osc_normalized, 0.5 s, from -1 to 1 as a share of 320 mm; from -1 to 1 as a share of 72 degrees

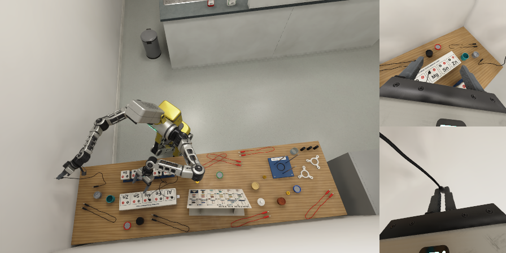R 756 -222 1173, 93 -27 -25, 36 61 71, 11. L 472 220 1121, 77 0 -64, -1 -100 0, 90. Base. Camera 372 653 2467, -29 -30 -91, -63 78 -5

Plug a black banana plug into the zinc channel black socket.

[-0.073, -0.040, 0.468, 0.234, -0.244, -0.028, 1.00, 0.000, 0.000, 0.000, 0.000, 0.000, 0.000, -0.64, 0.000, 0.000, 0.000]
